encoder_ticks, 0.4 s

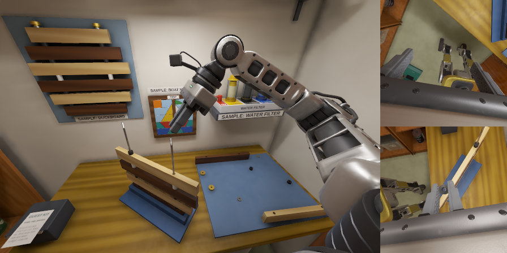R joints 88 64 -57 115 114 -84 -16, 398 -176 414, 19 57 -80, 95 -31 0, 16. L joints 128 55 -89 113 -56 109 -116, 330 220 445, 0 0 -100, 0 -100 0, 110. Torso joints 479. Base. Head -32 29. Camera 117 -48 579, 74 -47 -48, -53 -85 0
3051,2781,1402,3351,3349,1096,1863,16,3501,2670,1033,3333,1408,3293,732,110,479,0,0,2048,1683,2374

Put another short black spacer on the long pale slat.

3036,2765,1397,3365,3334,1117,1867,0,3501,2671,1033,3332,1408,3293,731,110,479,0,0,2048,1683,2374
